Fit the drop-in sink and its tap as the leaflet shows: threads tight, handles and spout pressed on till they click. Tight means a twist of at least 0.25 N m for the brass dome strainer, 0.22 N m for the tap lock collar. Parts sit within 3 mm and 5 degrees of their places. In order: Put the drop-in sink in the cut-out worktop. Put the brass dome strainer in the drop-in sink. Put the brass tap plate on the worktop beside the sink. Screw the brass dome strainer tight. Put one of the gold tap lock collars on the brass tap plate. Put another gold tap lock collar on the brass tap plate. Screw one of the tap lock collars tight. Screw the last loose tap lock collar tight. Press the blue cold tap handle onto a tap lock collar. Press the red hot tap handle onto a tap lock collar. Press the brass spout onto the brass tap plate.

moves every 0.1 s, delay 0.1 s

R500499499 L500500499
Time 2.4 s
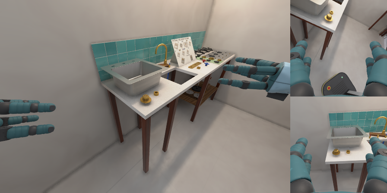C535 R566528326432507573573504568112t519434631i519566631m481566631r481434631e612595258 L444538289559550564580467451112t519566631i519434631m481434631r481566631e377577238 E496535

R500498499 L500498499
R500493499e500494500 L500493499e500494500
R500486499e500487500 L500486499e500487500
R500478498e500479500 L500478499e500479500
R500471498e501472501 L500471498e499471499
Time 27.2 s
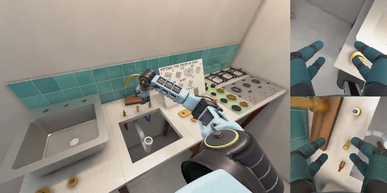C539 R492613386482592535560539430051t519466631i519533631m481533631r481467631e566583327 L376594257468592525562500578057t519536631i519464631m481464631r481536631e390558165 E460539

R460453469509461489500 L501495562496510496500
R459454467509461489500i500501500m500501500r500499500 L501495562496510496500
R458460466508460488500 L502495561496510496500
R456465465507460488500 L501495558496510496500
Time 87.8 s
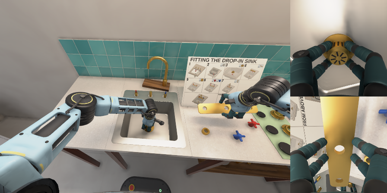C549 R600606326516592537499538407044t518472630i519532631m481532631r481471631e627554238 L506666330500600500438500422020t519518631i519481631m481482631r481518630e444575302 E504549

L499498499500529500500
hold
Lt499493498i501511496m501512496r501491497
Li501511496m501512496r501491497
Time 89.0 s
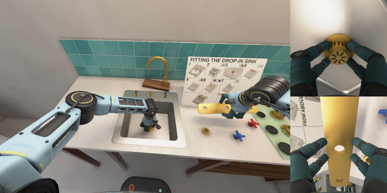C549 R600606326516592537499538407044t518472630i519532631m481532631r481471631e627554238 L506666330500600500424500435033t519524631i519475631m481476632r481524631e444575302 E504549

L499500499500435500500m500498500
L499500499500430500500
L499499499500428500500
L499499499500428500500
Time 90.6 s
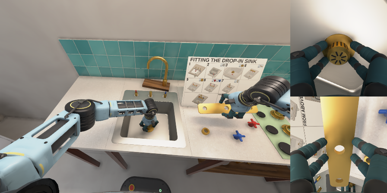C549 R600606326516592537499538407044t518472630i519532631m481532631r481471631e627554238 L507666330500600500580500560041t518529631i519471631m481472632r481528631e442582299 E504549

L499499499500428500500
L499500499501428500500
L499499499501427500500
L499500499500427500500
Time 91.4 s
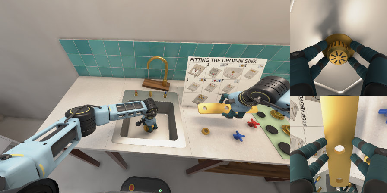C549 R600606326516592537499538407044t518472630i519532631m481532631r481471631e627554238 L507666330500600500431500572041t518529631i519471631m481472632r481528631e441588295 E504549

L499499499500428500500
L499499499501439500500
L499499499501460500500
hold
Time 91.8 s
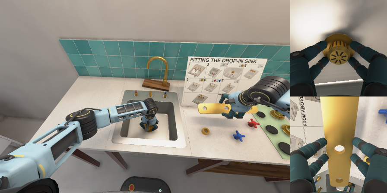C549 R600606326516592537499538407044t518472630i519532631m481532631r481471631e627554238 L507666330500600500401500516041t518529631i519471631m481472632r481528631e442590294 E504549

hold
hold
hold
Lt500495500i500505500m500506500r500495500
L499500499500499500500
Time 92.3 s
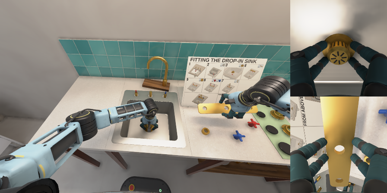C549 R600606326516592537499538407044t518472630i519532631m481532631r481471631e627554238 L507666330500600500400500506040t518528631i519472631m481472632r481528631e442591293 E504549

L499500499500500500500t500495500i500505500m500506500r500495500
Lt500495500i500505500m500506500r500495500
Lt500495500i500505500m500506500r500495500
Lt500495500i500505500m500506500r500495500
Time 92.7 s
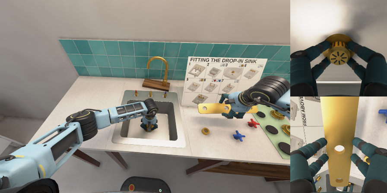C549 R600606326516592537499538407044t518472630i519532631m481532631r481471631e627554238 L507666330500600500400500506027t518522631i519478631m481480632r481522631e442591293 E504549

Lt500499500i500505500m500502499r500495500
L499499499500504499500t500498499i500503499m500505498r500497499
L499499499500522499500t500494498i500508498m500510497r500493498
L499499499500543500500t500491497i500512496m500514495r500488496
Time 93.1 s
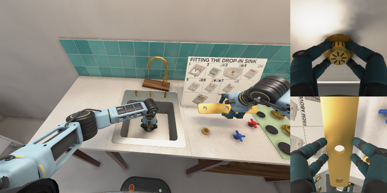C549 R600606326516592537499538407044t518472630i519532631m481532631r481471631e627554238 L507666330500600500401500511024t518520631i519480631m481481631r481520631e442591294 E504549

L499499499500559500500t500491497i500513495m500514495r500487495
L499499499500567500500
L499499499500570500500r500489496
L498498499500571500500i500511496
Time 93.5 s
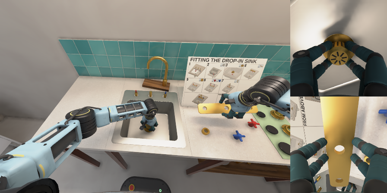C549 R600606326516592537499538407044t518472630i519532631m481532631r481471631e627554238 L507666330500600500430500571022t519519631i519481631m481483631r481518631e442588295 E504549

L498498499500571500500
L498498499500571500500
L499498499500571500500
L499499499500571500500
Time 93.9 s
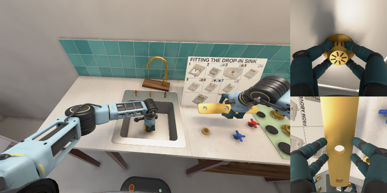C549 R600606326516592537499538407044t518472630i519532631m481532631r481471631e627554238 L507666329500600500500500600022t519519630i519481631m481482631r481518631e441585297 E504549

L499499499500571500500
L499498499500571500500
L499498499501571500500
L499498500501571500500
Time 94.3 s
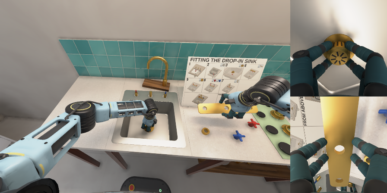C549 R600606326516592537499538407044t518472630i519532631m481532631r481471631e627554238 L507666330500600500563500578022t519519630i519481631m481483631r481518631e442583298 E504549

L499498500500571500500
L499498500500571500500
L499498500500571500500
L499499499500571500500
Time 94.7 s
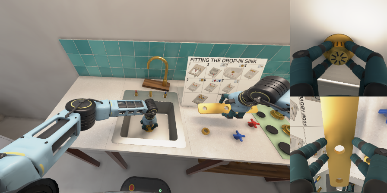C549 R600606326516592537499538407044t518472630i519532631m481532631r481471631e627554238 L507666330500600500600500501022t519519630i519481631m481482631r481518631e443580300 E504549

L499498499500571500500
L499498499500571500500
L499498499500571500500
L499498499500571500500
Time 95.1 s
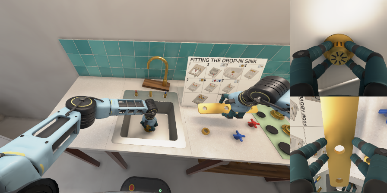C549 R600606326516592537499537407044t518472630i519532631m481532631r481471631e627554238 L506667329500600500572500431021t520518630i519481631m481483631r481518631e443578300 E504549

L500498499500572500500
L500499499500572500500i501513496m501511496r501488496
L500499499500572500500
L500498499499569500500
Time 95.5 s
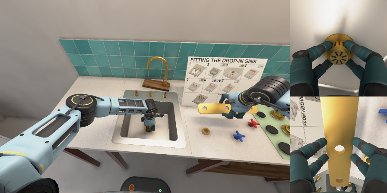C549 R600606326516592537499538407044t518472630i519532631m481532631r481471631e628554237 L506667330500600500504500400020t522517630i519481631m481486630r481518630e444576301 E504549

L501498498500552500500
L500499498500531500500i500512496m500511496r500490496
L500499498
hold
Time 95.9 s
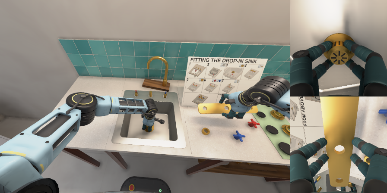C549 R600606325516592537499537407044t518472630i519532631m481532631r481471631e628554237 L506666330500600500462500407020t521517630i519481631m481486630r481518630e444576301 E504549

hold
hold
L500499498500513500500t498492497i500513495m500513494r500488495
L500499498500525500500t498491497i500514495r500487495
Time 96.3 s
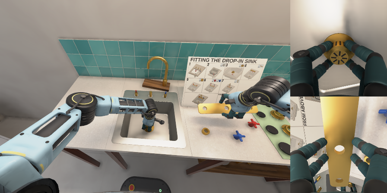C549 R600606325516592537499538407044t518472630i519532631m481532631r481471631e628554237 L506666330500600500459500409021t521518630i519481631m481485630r481518630e444576301 E504549

L500499497500535500500
L500499497499537500500
L500499497499529500500
L500498497500518500500i500515494
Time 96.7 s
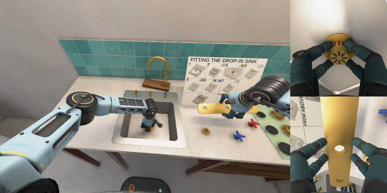C549 R600606325516592537499537407044t518472630i519532631m481532631r481471631e628554237 L507667330500600500431500427019t522516630i519481631m481487630r481518630e445575301 E504549

hold
hold
L500498496500504500500
hold
hold
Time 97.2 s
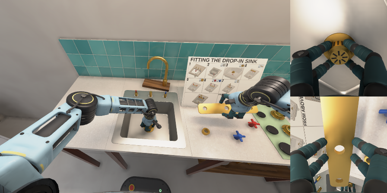C549 R600606325516592537499537407044t518472630i519532631m481532631r481471631e628554237 L507667330500600500425500433019t523516630i519480631m481487629r481517630e445575301 E504549

hold
R494492501499502502500 Lt497495498i500513495m500509496r500489496
R488486505499505504500 L500498496500502500500t497502499i500504498m500498499r500498499
R480477510497509507500e496503527 Lt496511501i500494500m500487501r500509501
R474471514496511509500e493502535 L500496496500503500500t495514501i500490500m500483501r500512501
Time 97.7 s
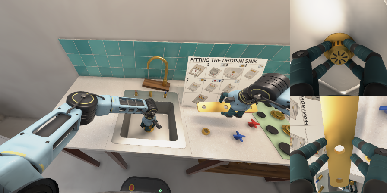C549 R598603327514593535493536407044t518472630i519532631m481532631r481471631e627555240 L506667330500600500425500433025t522520630i519479631m481484630r481519630e445575301 E504549

R471467516495513510500 L500487497t496513501i500490500m500483501r500514501
R470467517495513510500 L498475499t498507501i500493501m500488501
R473471515496512509500 L498459500t500502500i500497500m500495500r500504500
R478477512497509507500 L498446499m500500501
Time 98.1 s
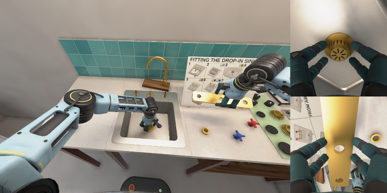C549 R589594333508596528476529407044t518472630i519532631m481532631r481471631e624555253 L507660330500600500424500435045t518531631i519470631m481468631r481531631e442571303 E504549

R485484506499506505500 L498436499r500499500
L499431498
R496495499500501501500 L499429498m500501500
R499498499 L498429498500499500500
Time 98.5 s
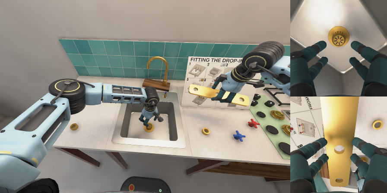C549 R585590334505596526470527408044t518472630i519532631m481532631r481471631e622555257 L507640330500600500424500436044t519530631i519470631m481470632r481531631e437561305 E504549

L493430499501497499500
L486432499503493498500
L477439500506488496500
L469447500508483495500
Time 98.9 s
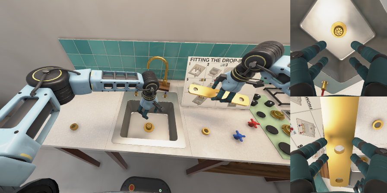C549 R585590334505596526470526408044t518472630i519532631m481532631r481471631e622555257 L504620330501600503426503433044t519530631i519470631m481470631r481530631e432553306 E504549

L465456500509480494500
L462462500510479494500e455479484
L462467500510479494500
L461469500510478494500
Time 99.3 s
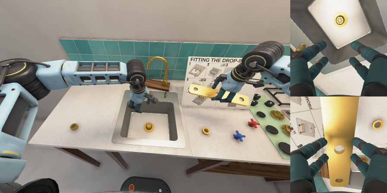C549 R586590334505596526471527408044t518472630i519532631m481532631r481471631e622555257 L493605330507599516444517419044t519530631i519470631m481470631r481530631e415543301 E504549

L461472500509478494500
L459475501509478494500
L458479501509478494500
L456483501509478494500
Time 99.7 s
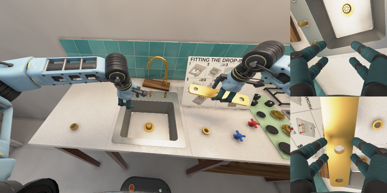C549 R586590335505596526470527408044t518472630i519532631m481532631r481471631e622555257 L482597331508596526464528411044t519530631i519470631m481470631r481530631e406541295 E504549

L454487501508478494500
L453490501507478494500
L451495501506478494500
L450499501506477494500
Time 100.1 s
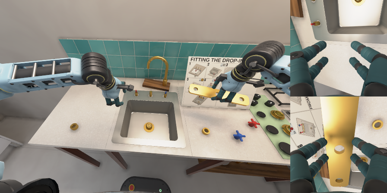C549 R586590335505596526471527408044t518472630i519532631m481532631r481471631e622555257 L466593332507592538491538408044t519530631i519470631m481470631r481530631e391542283 E504549

L449503502505477494500
L450505502505478495500
L456506501504481496500
L465505500503485497500
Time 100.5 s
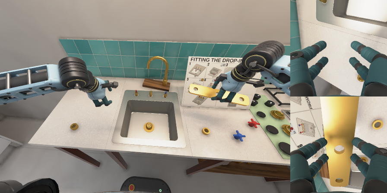C549 R586590335506596526471527408044t518472630i519532631m481532631r481471631e623555257 L450594333503590544516543411044t519530631i519470631m481470631r481530631e382546271 E504549

L478503500502490498500
L489501500501495499500
L496500499
hold
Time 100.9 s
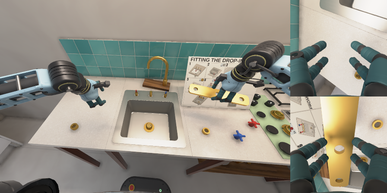C549 R586590335506596526470527408044t518472630i519532631m481532631r481471631e622555257 L445595334501589546524544414044t519530631i519470631m481470631r481530631e380547267 E504549

hold
Rt500515497i500472490m500477493
hold
hold
hold
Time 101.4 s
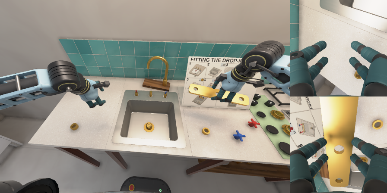C549 R586590335506596526471527408044t518471631i519531630m481531630r481471631e622555257 L445595334501589545524544414044t519530631i519470631m481470631r481530631e380547267 E504549

L501499499
Ri500474491m500479494
hold
hold
